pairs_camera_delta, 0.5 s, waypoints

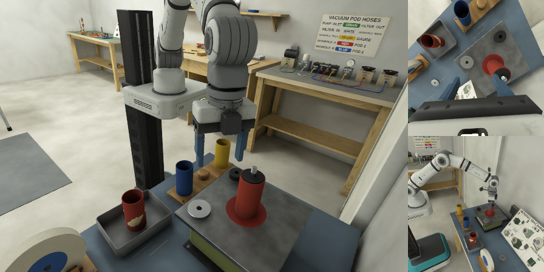R 33 44 461, -4 87 49, 96 -11 26, 76. Base. Camera 549, 5 -87 -50

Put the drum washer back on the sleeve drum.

position x=-43 y=+89 z=+49 rotation rx=-0.5 ry=+2.2 rz=+1.7 | base forward=+0 left=+0 turn_left=+0.0
